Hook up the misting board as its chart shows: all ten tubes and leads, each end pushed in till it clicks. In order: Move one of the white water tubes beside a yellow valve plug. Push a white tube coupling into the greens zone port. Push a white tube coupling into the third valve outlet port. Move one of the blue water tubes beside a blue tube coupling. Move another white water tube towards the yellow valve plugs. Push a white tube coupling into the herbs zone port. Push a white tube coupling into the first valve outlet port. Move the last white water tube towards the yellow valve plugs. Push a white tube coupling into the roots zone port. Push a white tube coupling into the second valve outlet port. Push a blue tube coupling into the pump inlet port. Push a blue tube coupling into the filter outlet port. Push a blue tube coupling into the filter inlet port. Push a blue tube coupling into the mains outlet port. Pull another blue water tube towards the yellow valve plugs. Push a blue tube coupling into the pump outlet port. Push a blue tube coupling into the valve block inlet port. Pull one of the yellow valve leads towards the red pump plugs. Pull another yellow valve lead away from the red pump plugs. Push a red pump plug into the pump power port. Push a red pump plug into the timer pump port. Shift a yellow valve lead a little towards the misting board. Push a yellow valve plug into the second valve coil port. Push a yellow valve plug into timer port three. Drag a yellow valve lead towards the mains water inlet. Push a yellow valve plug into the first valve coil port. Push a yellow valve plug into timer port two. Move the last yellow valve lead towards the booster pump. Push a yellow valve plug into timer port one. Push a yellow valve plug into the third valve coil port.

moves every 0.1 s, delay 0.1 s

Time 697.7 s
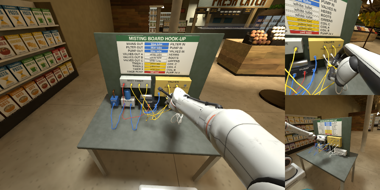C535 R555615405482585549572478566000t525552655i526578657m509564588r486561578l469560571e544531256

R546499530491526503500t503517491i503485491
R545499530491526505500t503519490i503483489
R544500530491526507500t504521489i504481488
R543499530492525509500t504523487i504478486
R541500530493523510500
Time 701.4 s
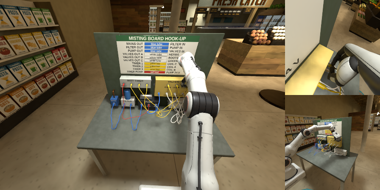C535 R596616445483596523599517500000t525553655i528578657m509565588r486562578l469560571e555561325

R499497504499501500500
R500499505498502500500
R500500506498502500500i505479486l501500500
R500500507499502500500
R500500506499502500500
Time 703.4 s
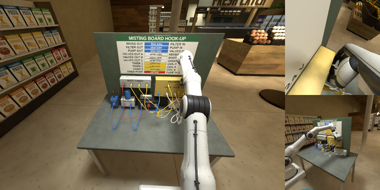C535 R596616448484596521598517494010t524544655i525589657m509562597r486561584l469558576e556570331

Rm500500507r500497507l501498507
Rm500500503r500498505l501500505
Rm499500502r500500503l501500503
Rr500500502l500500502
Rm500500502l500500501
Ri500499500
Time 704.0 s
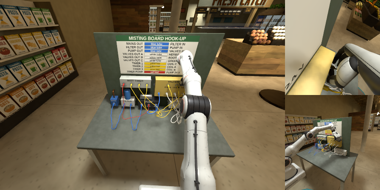C535 R596616448484596521598517494011t524543655i525590657m509561605r486558593l470555584e556570331

hold
hold
hold
R499499498
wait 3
R500497493
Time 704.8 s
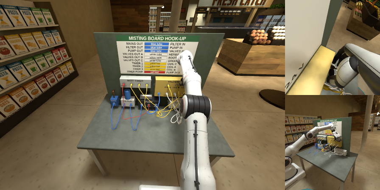C535 R596616448484596521598517494011t524543655i525589657m509561606r486558593l470555584e556569331

R500495486
R500493479
R499492472
R499489462
R499486453
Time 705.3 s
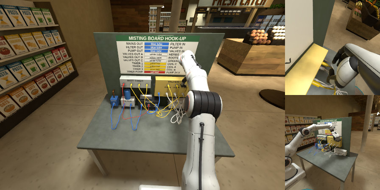C535 R596613435484596522598518494011t524543655i525589657m509561606r486558593l470555584e554553317

R499485447
R497486444
R496487442
R496487441
R496488442
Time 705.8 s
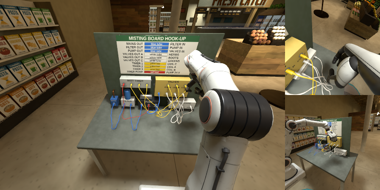C535 R595606406484596523598517495011t524543655i525589657m509561606r486558593l470555584e550536287

R496489442
R496491446
R496492452
R498494466
R499496480
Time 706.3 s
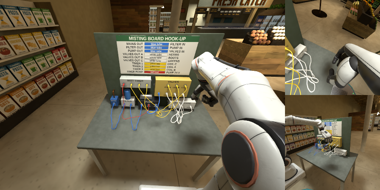C535 R593601380484596523598517494011t524543655i525589657m509561606r486558593l470555584e544531262

R500498491
R500499497
hold
hold
hold
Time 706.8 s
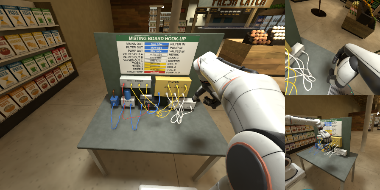C535 R593601377484596521598517494011t524543655i525589657m509561606r486558593l470555584e544531261

hold
R500500500
hold
hold
hold
hold
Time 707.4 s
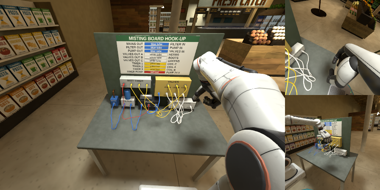C535 R593601377484596521598517494011t524543655i525589657m509561606r486558593l470555584e544531261

hold
hold
hold
hold
hold
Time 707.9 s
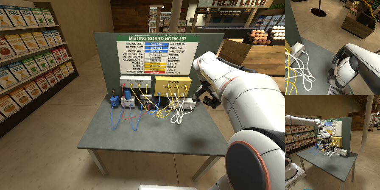C535 R593601377484596521598517494011t524543655i525589657m509561606r486558593l470555584e544531261

done
